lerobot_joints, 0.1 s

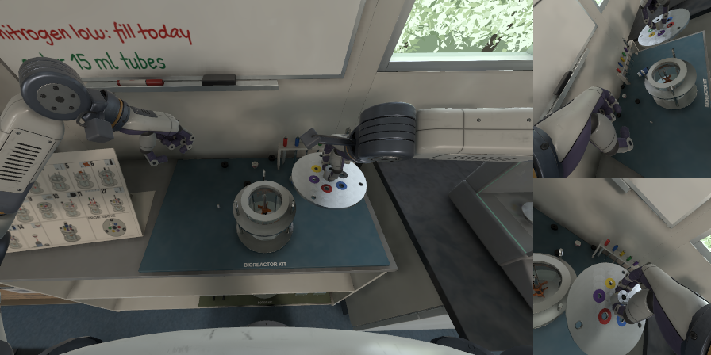R joints 106 52 -102 134 61 -81 88, 463 -158 1056, -1 0 -100, 100 -4 -1, 20, tips 15 30 124, 24 64 125, 6 65 125, -10 43 56, -22 42 51. L joints 48 54 -25 121 82 -89 1, 473 216 1096, 0 0 -100, -65 76 0, 17, tips 17 -24 106, 17 -69 107, 6 -44 74, -10 -40 66, -21 -39 60. Torso joints 728. Base. Head 0 50. Camera 128 0 1435, 64 0 -77, 0 -100 0
{"right_j1.pos": 105.6, "right_j2.pos": 51.8, "right_j3.pos": -101.9, "right_j4.pos": 134.0, "right_j5.pos": 60.5, "right_j6.pos": -80.9, "right_j7.pos": 88.2, "right_grip.pos": 20, "right_thumb_x.pos": 14.9, "right_thumb_y.pos": 29.6, "right_thumb_z.pos": 124.1, "right_index_x.pos": 24.1, "right_index_y.pos": 63.6, "right_index_z.pos": 125.0, "right_middle_x.pos": 6.1, "right_middle_y.pos": 64.6, "right_middle_z.pos": 125.5, "right_ring_x.pos": -10.2, "right_ring_y.pos": 42.6, "right_ring_z.pos": 56.0, "right_little_x.pos": -21.8, "right_little_y.pos": 41.7, "right_little_z.pos": 50.7, "left_j1.pos": 48.3, "left_j2.pos": 54.1, "left_j3.pos": -24.8, "left_j4.pos": 120.9, "left_j5.pos": 81.9, "left_j6.pos": -88.7, "left_j7.pos": 1.1, "left_grip.pos": 18, "left_thumb_x.pos": 16.8, "left_thumb_y.pos": -24.1, "left_thumb_z.pos": 106.4, "left_index_x.pos": 17.1, "left_index_y.pos": -69.2, "left_index_z.pos": 107.5, "left_middle_x.pos": 6.3, "left_middle_y.pos": -43.8, "left_middle_z.pos": 74.0, "left_ring_x.pos": -9.9, "left_ring_y.pos": -40.0, "left_ring_z.pos": 66.2, "left_little_x.pos": -21.4, "left_little_y.pos": -38.8, "left_little_z.pos": 59.5, "t1.pos": 727.7, "forward.pos": 0.0, "left.pos": 0.0, "turn_left.pos": 0.0, "pan.pos": 0.0, "tilt.pos": 50.1}

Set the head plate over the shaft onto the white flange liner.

{"right_j1.pos": 105.4, "right_j2.pos": 52.5, "right_j3.pos": -101.3, "right_j4.pos": 133.8, "right_j5.pos": 61.3, "right_j6.pos": -74.3, "right_j7.pos": 78.3, "right_grip.pos": 5, "right_thumb_x.pos": 17.5, "right_thumb_y.pos": 48.6, "right_thumb_z.pos": 118.1, "right_index_x.pos": 22.3, "right_index_y.pos": 54.8, "right_index_z.pos": 122.2, "right_middle_x.pos": 5.6, "right_middle_y.pos": 54.1, "right_middle_z.pos": 121.2, "right_ring_x.pos": -10.6, "right_ring_y.pos": 42.1, "right_ring_z.pos": 55.8, "right_little_x.pos": -21.4, "right_little_y.pos": 41.7, "right_little_z.pos": 50.6, "left_j1.pos": 48.1, "left_j2.pos": 54.2, "left_j3.pos": -24.8, "left_j4.pos": 121.0, "left_j5.pos": 81.9, "left_j6.pos": -88.6, "left_j7.pos": 1.0, "left_grip.pos": 18, "left_thumb_x.pos": 16.9, "left_thumb_y.pos": -24.3, "left_thumb_z.pos": 106.8, "left_index_x.pos": 16.5, "left_index_y.pos": -69.6, "left_index_z.pos": 107.8, "left_middle_x.pos": 6.3, "left_middle_y.pos": -43.8, "left_middle_z.pos": 74.1, "left_ring_x.pos": -9.9, "left_ring_y.pos": -40.0, "left_ring_z.pos": 66.3, "left_little_x.pos": -21.2, "left_little_y.pos": -38.8, "left_little_z.pos": 59.6, "t1.pos": 728.1, "forward.pos": 0.1, "left.pos": 0.1, "turn_left.pos": 0.0, "pan.pos": -0.1, "tilt.pos": 50.0}
